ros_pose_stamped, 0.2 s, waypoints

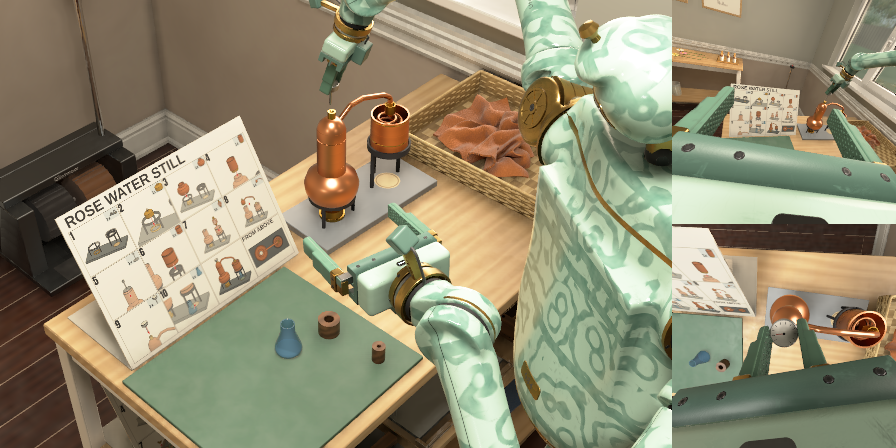R 274 -699 338, 24 -20 -95, -63 -77 0, 30. L 396 -43 544, 31 -95 -7, -95 -31 2, 110. Base. Camera 627 830 1319, -18 -74 -65, -97 23 0
right_pose: {position: {x: 0.2741, y: -0.6990, z: 0.3381}, orientation: {x: 0.930, y: -0.332, z: 0.146, w: 0.054}}
right_gripper: {position: 0.0303}
left_pose: {position: {x: 0.3961, y: -0.0427, z: 0.5441}, orientation: {x: 0.595, y: -0.426, z: 0.547, w: 0.406}}
left_gripper: {position: 0.1100}
base: {forward: 0.0000, left: 0.0000, turn_left: 0.000}

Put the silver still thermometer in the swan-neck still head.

right_pose: {position: {x: 0.2735, y: -0.6990, z: 0.3296}, orientation: {x: 0.930, y: -0.333, z: 0.146, w: 0.054}}
right_gripper: {position: 0.0209}
left_pose: {position: {x: 0.3960, y: -0.0429, z: 0.5445}, orientation: {x: 0.595, y: -0.425, z: 0.548, w: 0.406}}
base: {forward: -0.0001, left: 0.0000, turn_left: 0.000}
